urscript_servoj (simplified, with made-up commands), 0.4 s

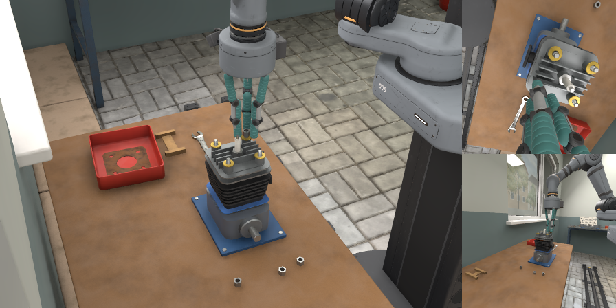R joints 51 -70 21 108 -17 61 -150, 478 -13 199, 0 0 -100, 46 89 0, 21. Torso joints 777. Base. Camera 863 844 852, -30 -74 -61, -92 38 0
servoj([0.8946, -1.2282, 0.3588, 1.8787, -0.2888, 1.0592, -2.6161])
rq_move(214)
set_torso([0.777])
set_base([0.000, 0.000, 0.0000])

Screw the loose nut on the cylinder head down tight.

servoj([0.8946, -1.2278, 0.3593, 1.8784, -0.2885, 1.0591, -2.6185])
rq_move(255)
